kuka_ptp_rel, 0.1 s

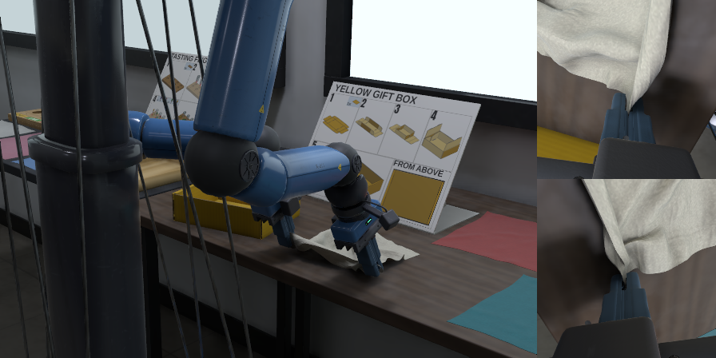R joints -7 -29 112 -11 -63 -80, 325 -221 24, 36 -12 -92, 93 4 36, 2. L joints -57 -11 100 -19 -78 -29, 317 -19 28, 37 1 -93, -93 -4 -37, 4. Torso joints 757. Base. Camera -687 -894 553, 70 65 -29, 68 -73 1

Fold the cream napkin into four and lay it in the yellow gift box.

R: PTP_REL {A1 -0.21, A2 -0.27, A3 0.05, A4 -0.10, A5 0.17, A6 0.28}
R: GRIP(0.9)
L: PTP_REL {A1 -0.14, A2 -0.05, A3 -0.14, A4 -0.04, A5 0.13, A6 0.20}
L: GRIP(1.4)
